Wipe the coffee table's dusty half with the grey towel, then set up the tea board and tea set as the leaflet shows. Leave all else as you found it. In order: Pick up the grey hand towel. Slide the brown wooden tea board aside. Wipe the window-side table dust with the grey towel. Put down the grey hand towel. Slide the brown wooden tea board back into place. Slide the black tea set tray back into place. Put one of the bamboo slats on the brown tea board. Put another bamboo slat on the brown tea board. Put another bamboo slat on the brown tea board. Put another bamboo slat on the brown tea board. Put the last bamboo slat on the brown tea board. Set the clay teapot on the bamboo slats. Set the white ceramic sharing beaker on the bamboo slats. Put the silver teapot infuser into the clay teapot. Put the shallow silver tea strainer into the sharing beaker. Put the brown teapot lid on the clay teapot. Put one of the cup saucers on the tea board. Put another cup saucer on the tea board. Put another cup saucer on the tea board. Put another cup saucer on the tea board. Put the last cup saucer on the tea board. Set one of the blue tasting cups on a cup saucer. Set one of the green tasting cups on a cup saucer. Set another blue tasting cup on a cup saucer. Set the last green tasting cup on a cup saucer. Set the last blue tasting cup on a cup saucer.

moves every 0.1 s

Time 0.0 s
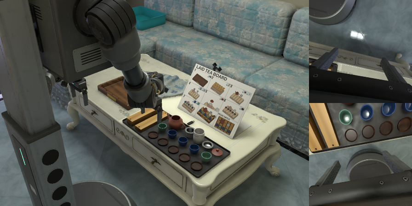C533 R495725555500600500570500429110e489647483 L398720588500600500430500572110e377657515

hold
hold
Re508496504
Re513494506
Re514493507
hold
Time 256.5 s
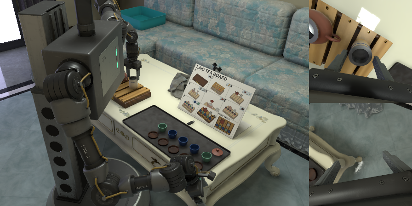C533 R552746447549587505493509401110e459707424 L464737684500600500584500446067e431615673

L501490499e493496498
L503483495
L514483481500501500500
L526489467500502500496
L534498457500503500500
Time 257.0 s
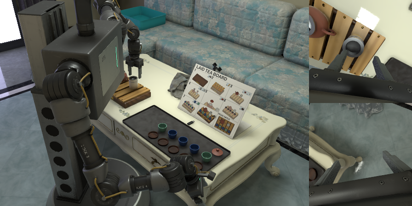C533 R552746447549587505493509401110e459707423 L469730677500600500583500445067e430613673

L535503455500502500494
L535506454500502500500e535515507
L535507455500502500500e539517506
Re501499499 L536507455500503500500
L535507456500503500495
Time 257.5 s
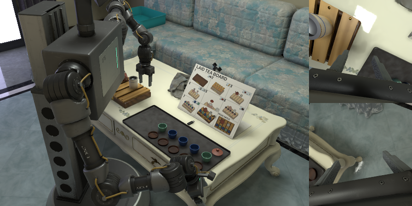C533 R552746447549587505493509401110e459707424 L487733655500600501581500441061e449619676

L536507454
L535508454499502500500
L535507454499502500500
L535507454500503500496
L536507454
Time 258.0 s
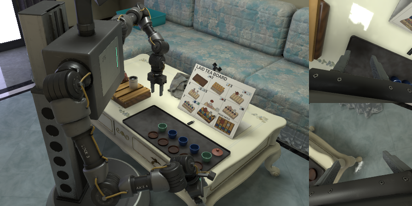C533 R552746447549587505493509401110e459707423 L505737632500600500579500438052e479628672

L536507455500502500500
L535507455500502500500e561513470
L535507455500503500496
L536507455500503500500
L535507454500502500500
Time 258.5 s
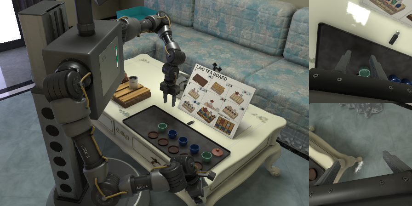C533 R552746447549587505493509401110e459707423 L523741609500600500576500435048e509635657

L534507455500502500500
L535507454500502500496
L535507455500503500500
L535507454e534507455
L535507455500502499497e531506453
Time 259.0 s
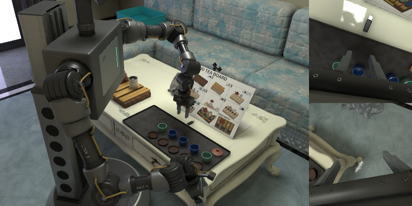C533 R552746447549587505493509401110e459707423 L541744586500600500573500432044e530641635

L535507456500502499495e527506453
L535507455500503500500e524507451
L536506455500503500500
L535506454
L535507454500502499496
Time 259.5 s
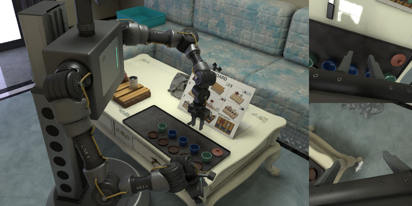C533 R552746447549587505493509401110e459707423 L559748563499600500571501429039e541644610

L535507454500502499500
L535507455500503499500
L534507457
L532507460500502500497
L526505467
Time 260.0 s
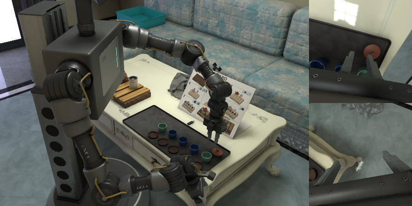C533 R552746447549587505493509401110e459707423 L576752541499600500568501427032e545649581

L519503476500501499500
L510502488
L504501496
hold
hold
hold
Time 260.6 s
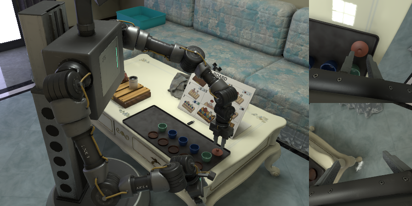C533 R552746447549587505493509401110e459707423 L581753534500600500567500426032e544651570

hold
hold
L500500501
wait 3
L499508501
L498517501
L498522501
L500519501
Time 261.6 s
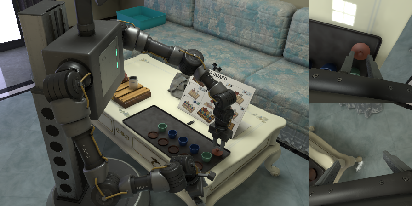C533 R552746447549587505493509401110e459707423 L581758535500600501567500426032e542654568

L500512500
L500504500500501500478
L500501500
hold
hold
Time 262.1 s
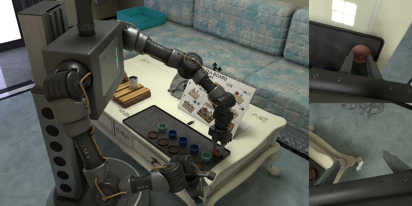C533 R552746447549587505493509401110e459707423 L581762535500600500567500425032e541657566

hold
L500499500
hold
hold
hold
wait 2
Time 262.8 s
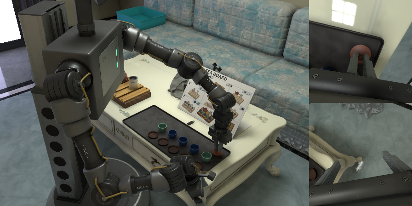C533 R552746447549587505493509401110e459707423 L581761535500600500567500425014e541657566

L497490504
L492480511
L482475525e512476553
L471479536e508477563
L465483544
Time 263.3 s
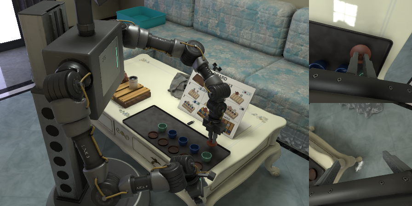C533 R552746447549587505493509401110e459707423 L572752546501600501567500425014e545649584

L462487546
L462489547
L462490547
L462491547
L462491548
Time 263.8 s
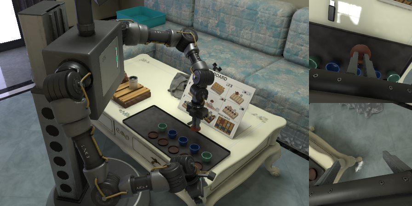C533 R552746447549587505493509401110e459707423 L553747569501600500567500425014e540644615

L462491548
L462491548e475488550
L462491547
L463491546
L463491546
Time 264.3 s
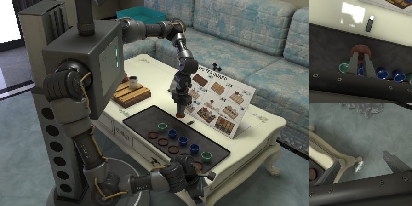C533 R552746447549587505493509401110e459706423 L534742593500600500567500425014e526639640

L462491547
L462491547
L463491547
L463491547
L463491547
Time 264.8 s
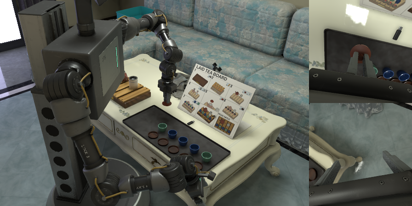C533 R552746447549587505493509401110e459706423 L516738616500600500567500425014e502634662

L462491547
L462491547
L463491546
L463491546e429483516
L463490547
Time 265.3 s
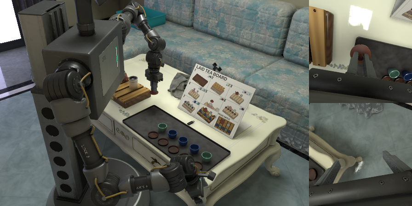C533 R552746447549587505493509401110e459706423 L496733640500600500567500425014e468625675

L462491546
L462491547
L463491547500499500500
L463491547
L462491547e452487490
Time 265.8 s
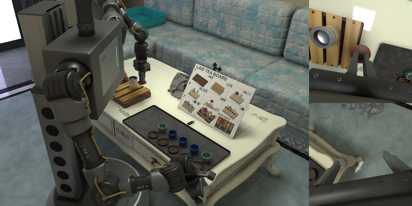C533 R552746447549587505493509401110e459706423 L477729664500600500567500426014e437616674

L462492548
L463494547
L463496548
L462497547
L462498547e485495494
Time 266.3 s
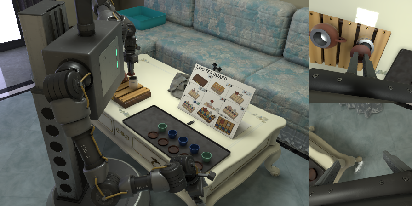C533 R552746447549587505493509401110e459707423 L458726687500600500567500426014e422611670

L462499547e489500496
L464502546e495506499
L466505543
L474509533
L482511522
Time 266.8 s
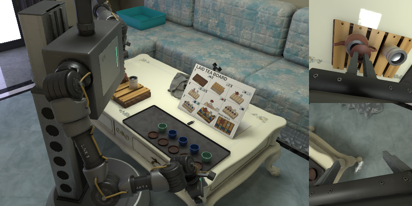C533 R552746447549587505493509401110e459706423 L442729708500600500567500426014e420613669

L492508511
hold
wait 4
L500500499
hold
L500500499
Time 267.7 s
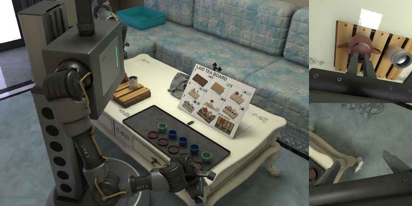C533 R552746447549587505493509401110e459706423 L441730709500600500567500426014e421616670

hold
hold
L500503499
L499507499
L500510499
L500509500
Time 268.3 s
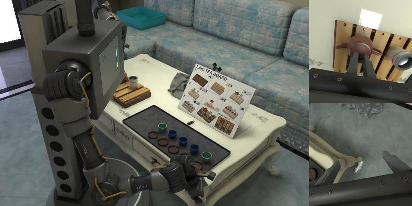C533 R552746447549587505493509401110e459706423 L441733709500600500567500426014e421617670

L500506500
hold
hold
L500500500500500500512
L500499500
hold
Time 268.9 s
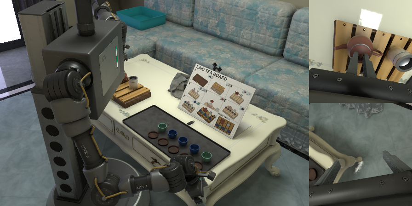C533 R552746447549587505493509401110e459706423 L441734709500600500567500426014e421618670

L500497499
L500488499
L500479497500501500500
L506478484500502500500
L513484469500503500505
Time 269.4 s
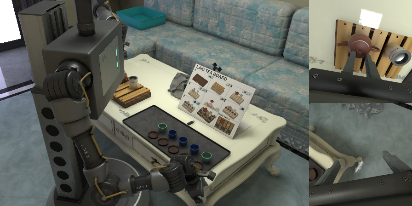C533 R552746447549587505493509401110e459706423 L441729708500600500567500425026e419612669

L518496457500504500500e489490494
L520506451499505500504e491499496
L521511448499506500500e496505499
L522512447500506500504e500506501
L522511446500506500500e504508503
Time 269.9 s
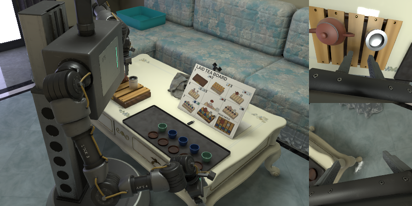C533 R552745447549587505493509401110e459707423 L451730682500600501559501420039e416611667

L522511447499506499503
L521511447499506500500
L521511448500506500504
L521511448500506500500e526518510
L521511448499505500503e532522511
